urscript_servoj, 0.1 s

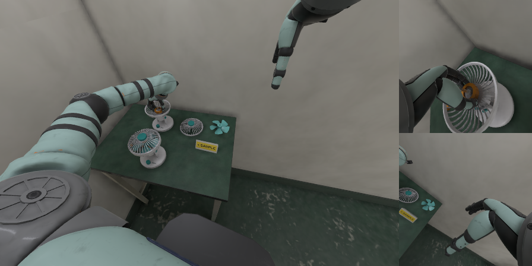R joints 142 50 -89 106 -108 97 -124, 405 -3 467, 0 0 -100, 100 0 0, 81, tips 13 -10 103, 18 89 104, 3 90 105. L joints 65 60 -63 70 91 -120 157, 555 463 115, 0 0 -100, 7 -100 0, 35, tips 13 -15 104, 18 -63 105, 3 -63 105. Torso joints 271. Base. Camera 118 32 594, 58 26 -77, 37 -93 -4
servoj([2.4744, 0.8657, -1.5504, 1.8575, -1.8858, 1.6968, -2.1567]) # right
rq_move(0) # right
set_thumb([0.013, -0.010, 0.103]) # right
set_index([0.018, 0.089, 0.104]) # right
set_middle([0.003, 0.090, 0.105]) # right
servoj([1.1268, 1.0514, -1.0965, 1.2149, 1.5953, -2.0934, 2.7486]) # left
rq_move(144) # left
set_thumb([0.013, -0.015, 0.104]) # left
set_index([0.018, -0.063, 0.105]) # left
set_middle([0.003, -0.063, 0.105]) # left
set_torso([0.271])
set_base([0.000, 0.000, 0.0000])

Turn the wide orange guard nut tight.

servoj([1.0911, 1.0948, -1.0788, 1.2987, 1.5083, -1.9951, 2.6012]) # left
rq_move(191) # left
set_thumb([0.014, -0.035, 0.099]) # left
set_index([0.017, -0.051, 0.102]) # left
set_middle([0.003, -0.056, 0.103]) # left
set_base([0.000, 0.000, 0.0003])
